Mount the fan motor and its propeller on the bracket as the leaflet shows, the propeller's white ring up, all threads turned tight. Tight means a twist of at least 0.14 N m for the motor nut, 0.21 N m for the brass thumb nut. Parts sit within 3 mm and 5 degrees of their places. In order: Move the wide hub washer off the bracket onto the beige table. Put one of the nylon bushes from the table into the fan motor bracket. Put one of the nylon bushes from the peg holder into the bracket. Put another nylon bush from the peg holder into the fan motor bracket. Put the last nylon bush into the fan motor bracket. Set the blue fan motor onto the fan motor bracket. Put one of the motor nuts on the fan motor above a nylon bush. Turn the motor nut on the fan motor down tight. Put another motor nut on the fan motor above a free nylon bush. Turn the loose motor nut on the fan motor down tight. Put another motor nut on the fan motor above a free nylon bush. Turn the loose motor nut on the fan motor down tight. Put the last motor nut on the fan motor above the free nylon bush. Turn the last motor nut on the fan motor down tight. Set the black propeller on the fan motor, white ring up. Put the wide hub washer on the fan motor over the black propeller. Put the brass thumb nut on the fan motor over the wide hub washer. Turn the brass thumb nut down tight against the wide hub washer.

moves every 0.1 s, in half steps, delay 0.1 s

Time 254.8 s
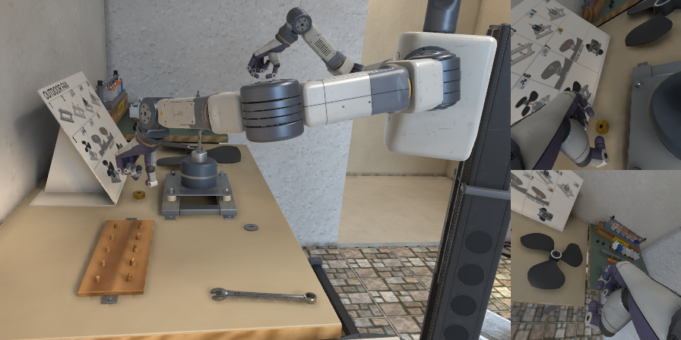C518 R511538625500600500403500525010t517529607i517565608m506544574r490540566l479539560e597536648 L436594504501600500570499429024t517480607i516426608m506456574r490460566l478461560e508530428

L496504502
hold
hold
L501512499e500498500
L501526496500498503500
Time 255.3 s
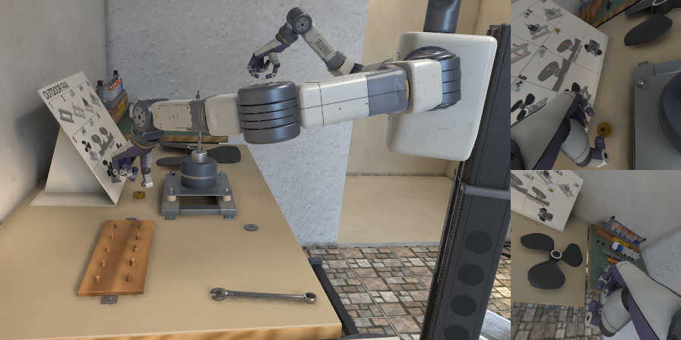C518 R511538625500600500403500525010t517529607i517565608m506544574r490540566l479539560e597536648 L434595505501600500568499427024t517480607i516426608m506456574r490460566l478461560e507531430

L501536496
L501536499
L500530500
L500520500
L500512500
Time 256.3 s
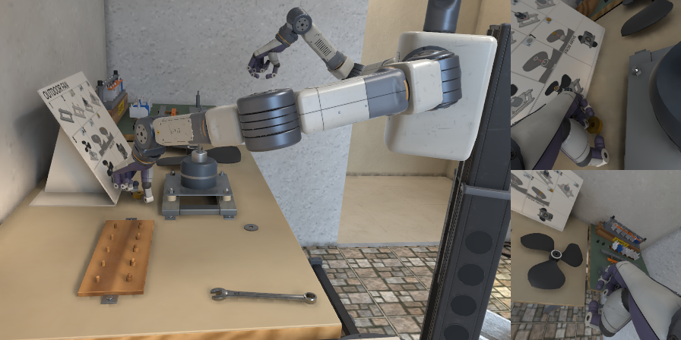C518 R511538625500600500403500525010t517529607i517565608m506544574r490540566l479539560e597536648 L434603504499600500569500428019t517477607i517429608m506456574r490460566l478461560e507534431

Lt500498500i500505500
Li500505500
Lt499505499i500501499
Lt500500498i501502498m500500498r500500498l501499498
Li501502498m500500497r500500497
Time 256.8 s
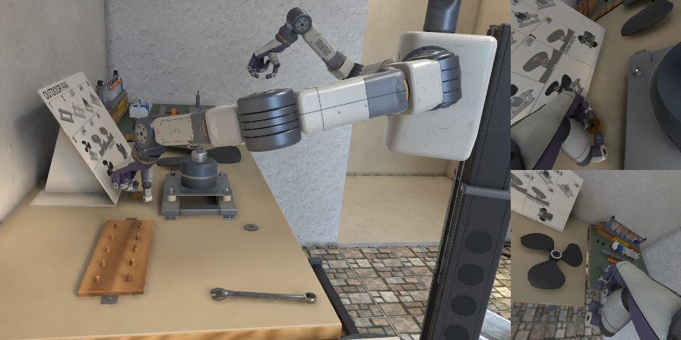C518 R511538625500600500403500525010t517529607i517565608m506544574r490540566l479539560e597536648 L434603504499600500569500428016t517476606i517433607m506456574r490460566l478461559e507534431

Lt501495499i501505499m500500497l501499497
Lt500496500m500500497r500500497l501500497
Lm500500497r500500497
Lt500496499i500504499m500500497l500500498
Lt500496499i500505499m500500497r500500497l500500498
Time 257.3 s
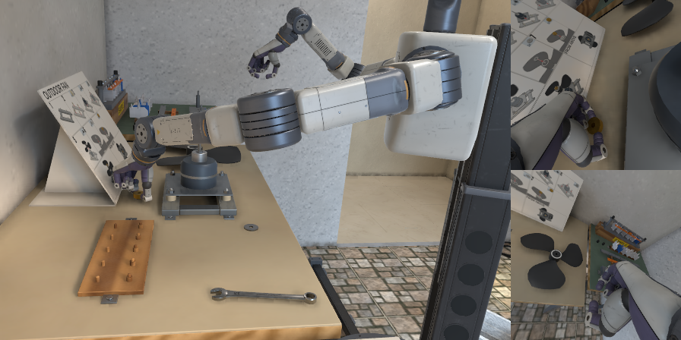C518 R511538625500600500403500525010t517529607i517565608m506544574r490540566l479539560e597536648 L434603504499600500569500428013t517473606i518435607m506456569r490460561l479461555e507534431

Lm500500497l500500498
Rt500500501i500501502m500500501 Lm500500497r500499497l500499498
Rt501493509i499509511m499501512
Rt501479517i500523517m499509533 Lm500500497r500499498l500499498
Rt501466516i503534513m498538547
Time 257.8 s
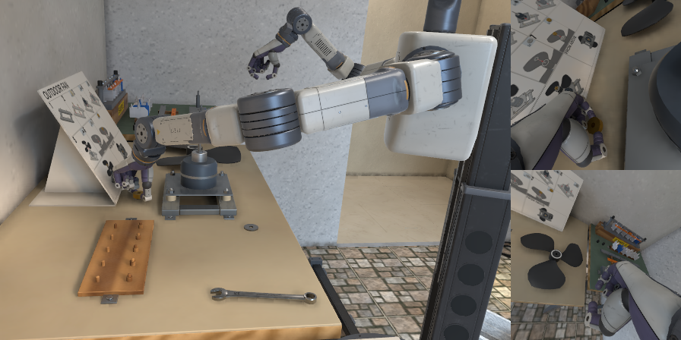C518 R511538625500600500403500525023t518522616i517575620m505544587r490540566l479539560e597536648 L434603504499600500569500428012t517473606i517435608m507456565r490459558l478459552e507534431

Rt498467508i506529505m500560539 Lm500499498r500499498l500499499
Rt497479500i506517499m501548519
Rt497490498i504507499m502531503
hold
hold
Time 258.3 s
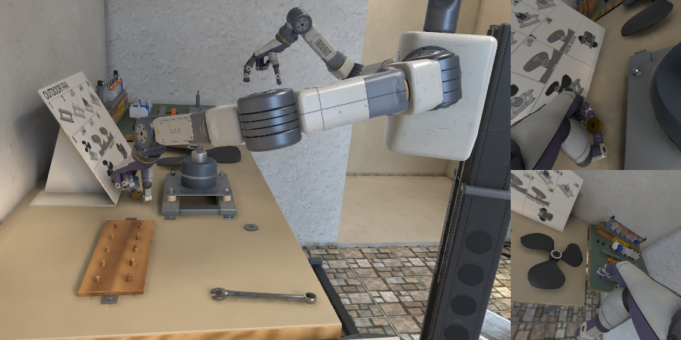C518 R511538625500600500403500525096t515488623i523606624m506604626r490540566l479539560e597536648 L434603504499600500569500428013t517473606i517435608m506455563r490458556l478458551e507534431

hold
R484512494t500511501i500485501m500488500 L500486500
R467526486m500488500 L503470497
R448542477500498500500t500515501i500487500m500489500 L508450491500496500500
R438552470t500507501i500499500m500498500 L519440482500492500500
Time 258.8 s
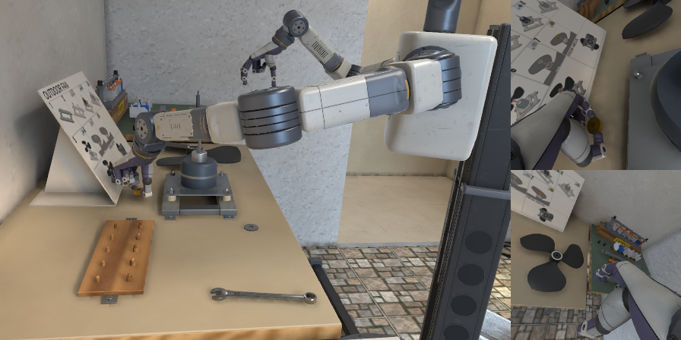C518 R507541623500600500403500525081t515498624i523592625m506595625r490540566l479539560e594537647 L435600504499600500569500428013t517473606i517434608m506455563r490458556l478458551e508533430

R426560465t501529499i499488501m500486499r500501498l500500498 L533424470500488500500e519456447
R419564461t500503500i500497500m500495500r500501500l500499500 L542416460501484499500e527448435
R413570459500498500500t500501500m500498500 L547408454501480499500
R412572460t499489499m500503500r500500501l500500501 L549408452500478497500
R409570460501498501500 L549402452499478499500
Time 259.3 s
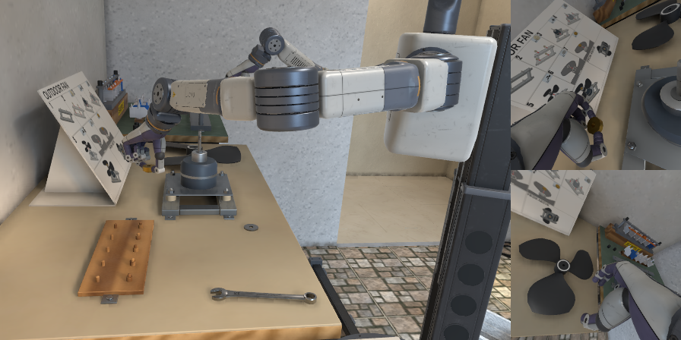C518 R488557614501600500403501523063t515509625i523587625m506588625r490541566l479539560e581545640 L444580495499600500578501437013t517473606i517434608m506455563r490458556l478458551e513523417

R412570460500498503500 L549402452499478499500
R415570460500498503500 L552402452500478500500i501506497r499499499
R418568463t500499500 L549404452501478499500
R425560467501498501500 L547406454500480497500e538466461
R438548473 L546412455500480497500
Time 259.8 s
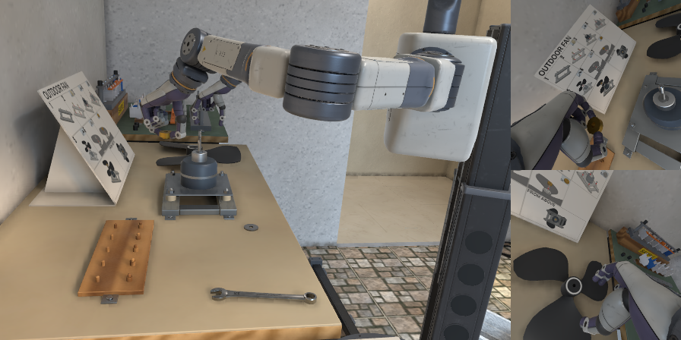C518 R467574605501600500402501522068t515505624i523588625m506589625r490541566l479539560e566551627 L456556483499600500588501453013t517473606i517435608m506455563r490457556l478458551e523515403

R454536479 L541420461499482499500
R468528484 L537434469499486499500
R483514492 L526450478499490499500
L518464484500492500500
R499500501 L509480490
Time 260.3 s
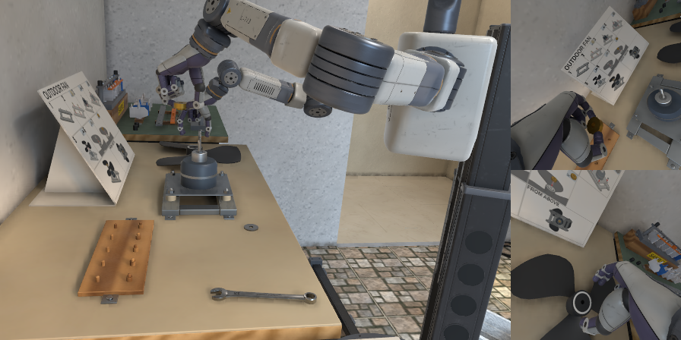C518 R457581601500600500402500521068t515505624i523588625m506589625r490541566l479539560e559552619 L464539475500600500594500465013t517473606i517435608m506455563r489457556l478458551e530509396

hold
hold
hold
R501518501
R504534501
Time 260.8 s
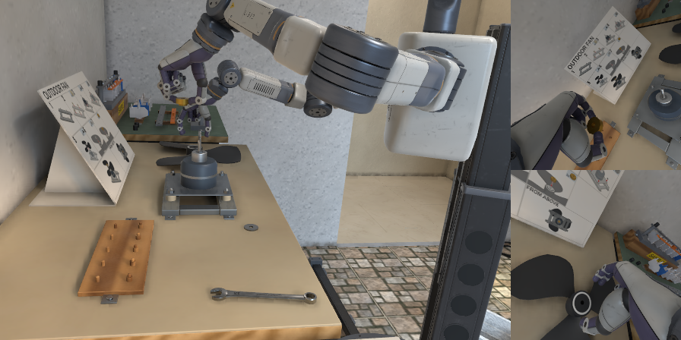C518 R457582601500600500402500521068t515505624i523588625m506589625r490541566l479539560e559552619 L465538474500600500594500466013t517473606i517435608m506455563r489457556l478458551e530509396

R504550501
R501550501
R501546499
R501532499499498501500
R500518500
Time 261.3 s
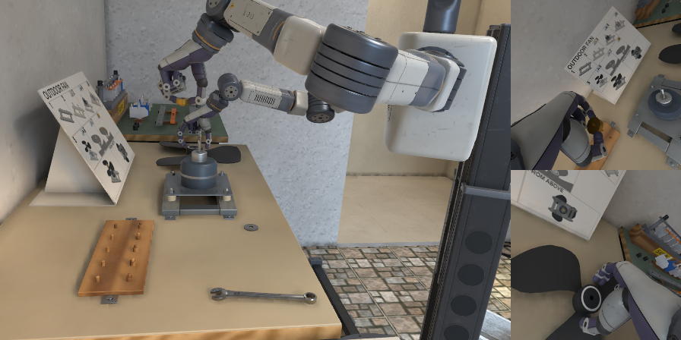C518 R458592601500600500402500521068t515505624i523588625m506589625r490541566l479539560e561556618 L465538474500600500594500466013t517473606i517435608m506455563r489457556l478458551e530509396

R499506501500500500500
R500500500
Rt500507500i500494500m500494500
Rt500513500i500488500m500488500 L500500500
Rt500513500i500488500m500488500
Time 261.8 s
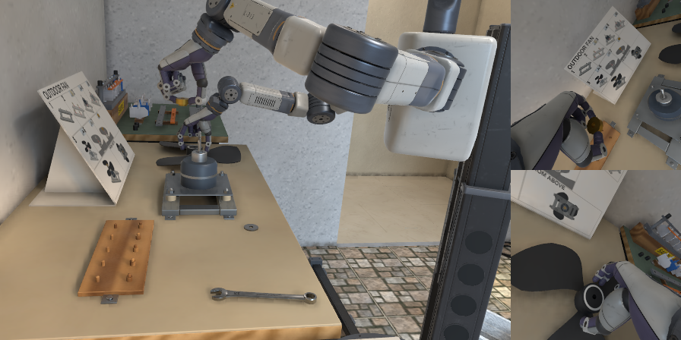C518 R458594601500600500402500521063t515508624i523585625m506586625r490541566l479539560e562557617 L465538474500600500594500466013t517473606i517435608m506455563r489457556l478458551e530509396

Rt500511500i500488500m500488500
Rt500501500i500499500m500501500
Rt501504500i500499500m500499500r500500499l500500499
Rt501510499i500498500m500497499r500500497l500500497
Rt501514498i499494499m500493498l501500497
Rr500500497
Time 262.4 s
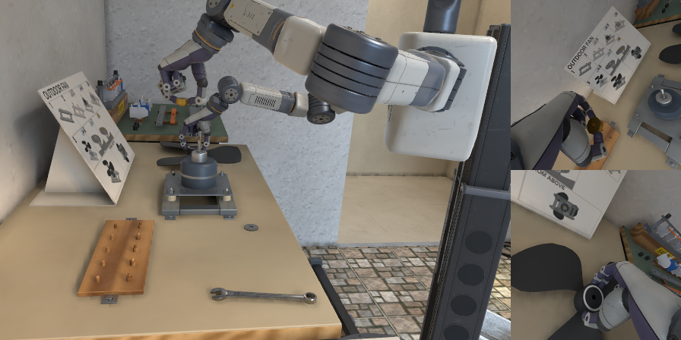C518 R458594601500600500402500521047t515516624i524577626m506578626r490541565l478539559e562557617 L465538474500600500594500466013t517473606i517435608m506455563r489457556l478458551e530509396

Rt501515498i499491499m500491498r500500497l501501497
hold
Rr500500497
Rr500500497l500500498
hold
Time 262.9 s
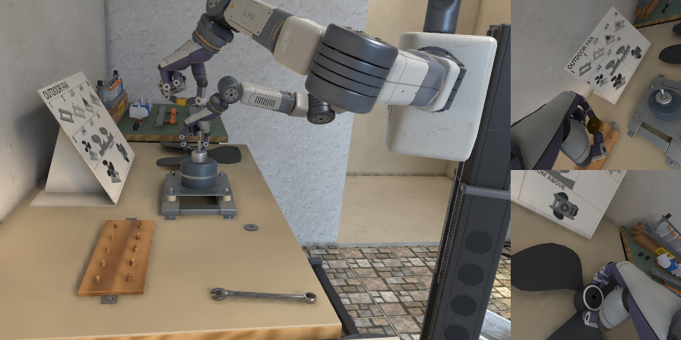C518 R458594601500600500402500521045t515516624i524576626m506577625r490541560l479540554e562557617 L465538474500600500594500466013t517473606i517435608m506455563r489457556l478458551e530509396

R500494500r500501497l500500498
R500482500e497488506 Lt498497499
R500466497e495482509
R503452494500498500500r499501499l500501499
R505438488500496500500
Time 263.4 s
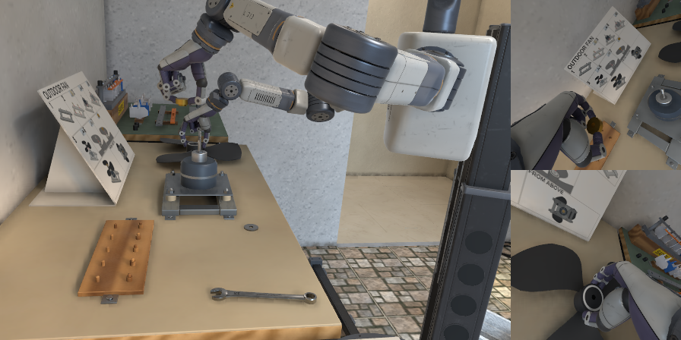C518 R458589600500600500402500521045t515516624i524576626m506577625r490541557l479540552e561555619 L465538474500600500594500466013t516473607i517435608m506455563r489457556l478458551e530509396

R506422484500494500500
R508416480r500501499l500501499
R509412478500496500500
R509420478500496500500
R509432481500494500500
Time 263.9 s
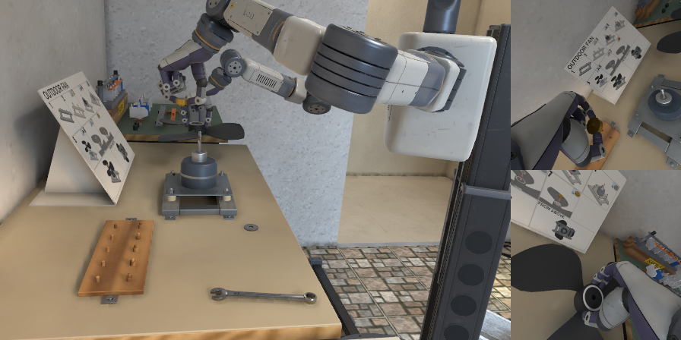C518 R460569596500600500401500517045t515516624i524576626m506577625r490543556l478542551e558548620 L465538474500600500594500466013t516473607i517435608m506455563r489457556l478458551e530509396

R506446484 Lt501497498
R505458488
R502472491
hold
R500496500
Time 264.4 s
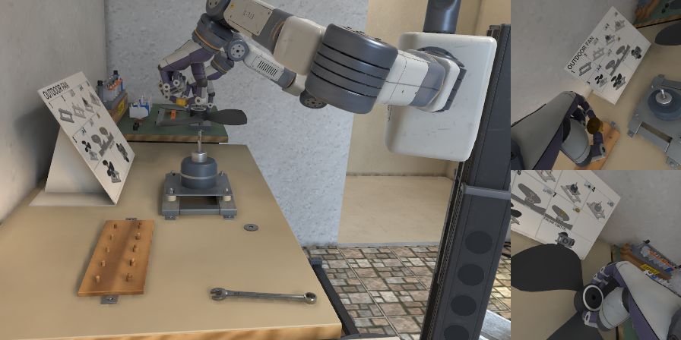C518 R461560593500600500401500515045t515516624i524576626m506577625r490543556l478542551e556544619 L465538474500600500594500466013t517473607i517435608m506455563r489457556l478458551e530509396

hold
hold
B498504502
B494514508
B487528516
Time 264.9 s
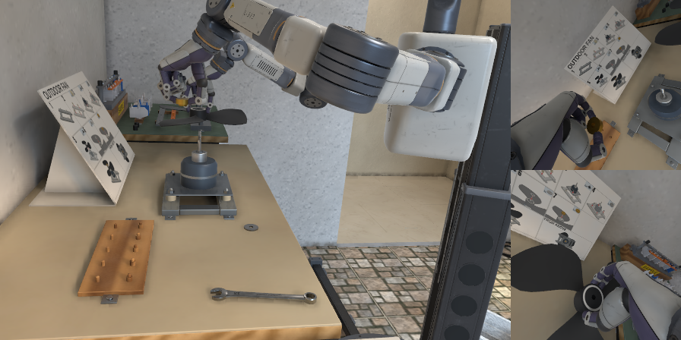C518 R460561591500600499401500514045t515516624i524576626m506577625r490543556l478542551e555544617 L465538472500600499594500467013t517473607i517435608m506455563r489457556l478458551e531509393

B481541523
B478551527
B477554529
B479551528
B485542523
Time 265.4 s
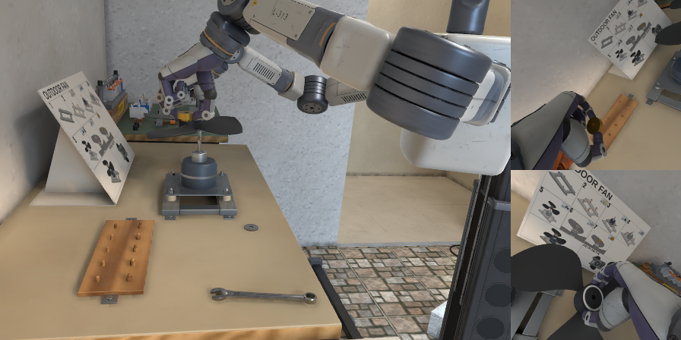C518 R457560547500600500400500505045t515516624i524576626m506577625r490543556l478542551e549544584 L474539429500600500597500476013t517473607i517435608m506455563r489457556l478458551e547509359

B490530516
L498500509499500499500 B495514508
hold
hold
hold
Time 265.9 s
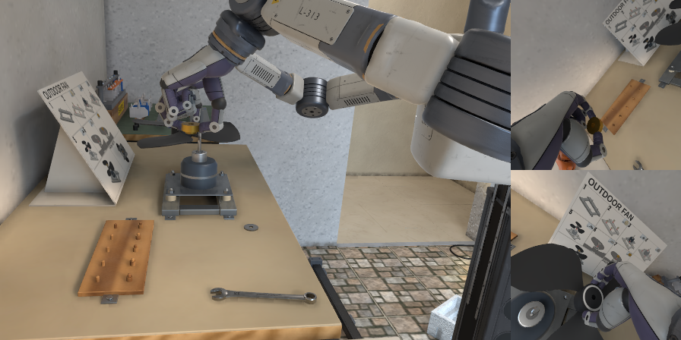C518 R456560534500600500400500502045t515516624i524576626m506577625r490543556l478542551e547544572 L476538416500600500598500479013t517473607i517435608m506455563r489457556l478458551e551509348

hold
R501496493500498500500
hold
hold
R500500503
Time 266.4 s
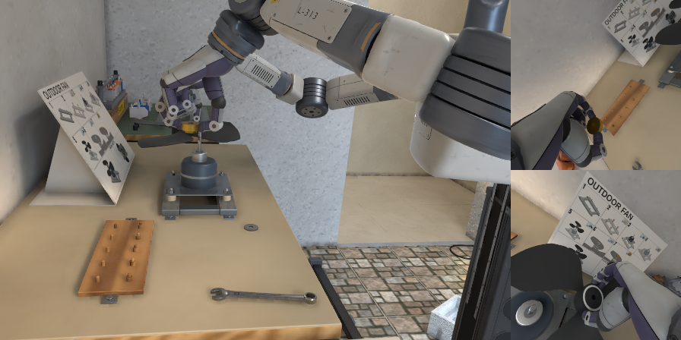C518 R456560534500600500400500501045t515516624i524576626m506577625r490543556l478542551e547544573 L476538417500600500598500479013t517473607i517435608m506455563r489457556l478458551e551509349

hold
hold
R506486487
R513474477
R520460467t500515498m500493499
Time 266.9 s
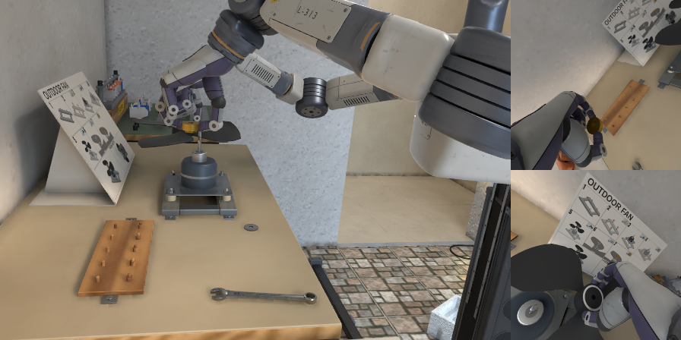C518 R457559533500600500400500501045t515516624i524576626m506577625r490543556l478542551e547544573 L476538417500600500598500479013t517473607i517435608m506455563r489457556l478458551e551509348

R522456461
R525450452
R525448452
R523450456
R522458464
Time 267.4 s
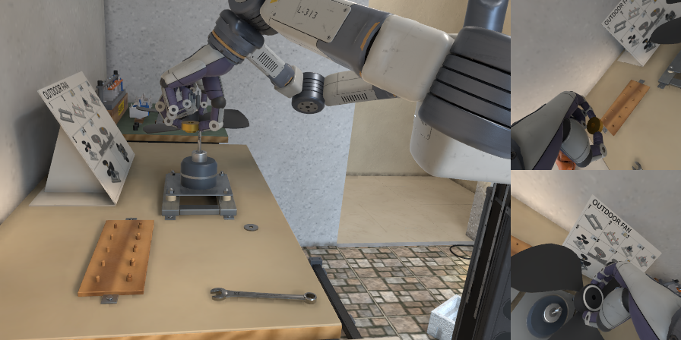C518 R463546522500600500400500501045t514516625i524576626m506577626r490543556l478542551e543539569 L476538417500600500598500479013t517473607i517435608m506455563r489457556l478458551e551509348

R517468472
R512476478
R505486488
hold
hold
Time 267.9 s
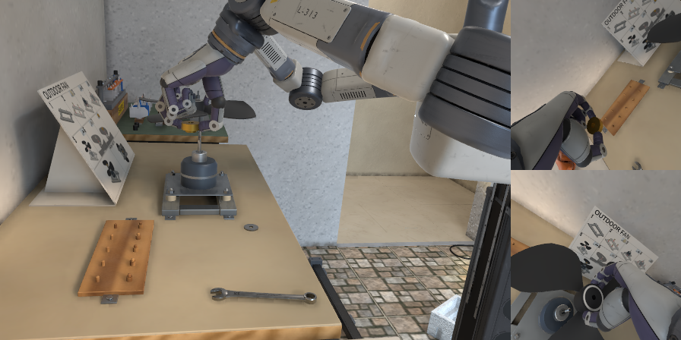C518 R466541517500600500400500501045t514516625i524576626m506577626r490543556l478542551e541537566 L476538417500600500598500479013t517473607i517435608m506455563r489457556l478458551e551509348

hold
Rt502515497i499492498
R501502499
R510510495
R519520491500500497500
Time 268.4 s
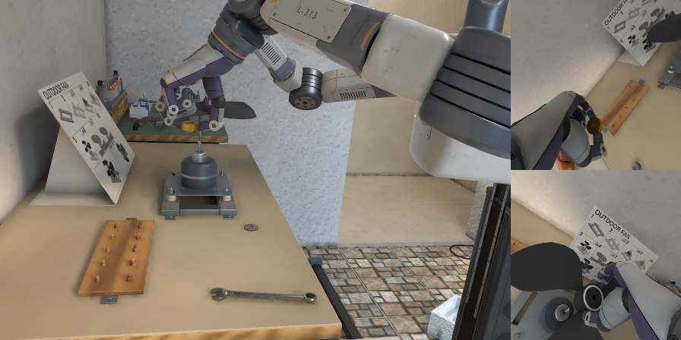C518 R466542517500600500400500501045t515516624i524576625m506577626r490543556l478542551e541538566 L476538417500600500598500479013t517473607i517435608m506455563r489457556l478458551e551509348

R525530488
R522536488
R515534492
R508524497
R503512500
